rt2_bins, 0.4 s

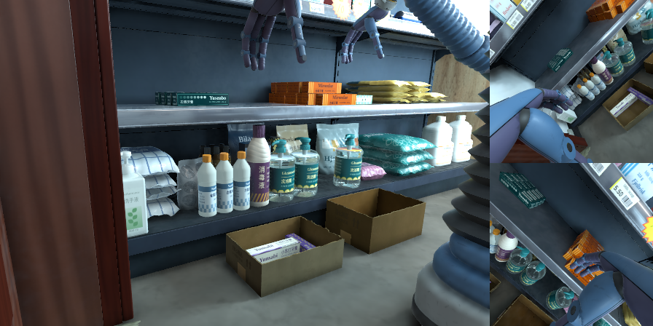R 630 -16 640, -1 0 -100, 100 0 -1, 116, tips 15 -27 139, 23 111 142, 6 111 142, -11 112 137. L 419 472 587, -1 0 -100, -100 0 1, 116, tips 15 27 139, 23 -111 142, 6 -111 142, -11 -112 137. Camera -87 844 530, 84 -50 -22, -51 -86 1

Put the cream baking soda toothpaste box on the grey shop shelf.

0 129 129 120 128 127 128 0 128 128 128 128 128 128 128 128 128 128 128 128 129 128 118 128 127 128 0 128 128 128 128 128 128 128 128 128 128 128 128
